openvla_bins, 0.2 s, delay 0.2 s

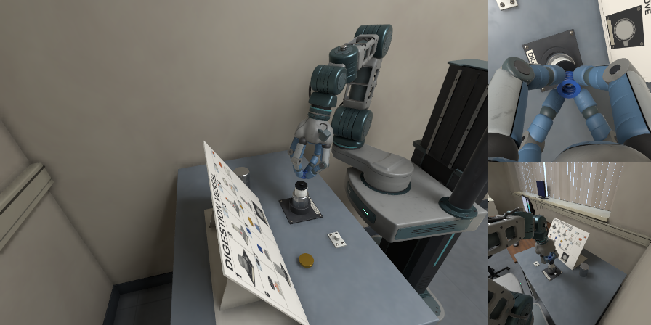R 178 25 707, -16 92 36, -66 -37 65, 21, tips 0 -20 157, 19 0 157, 0 20 157, -21 0 157. Base. Camera 572, -7 -84 -54

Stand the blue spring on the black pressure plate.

128 130 128 135 132 121 11 128 128 128 128 128 128 128 128 128 128 128 128 128 128 128
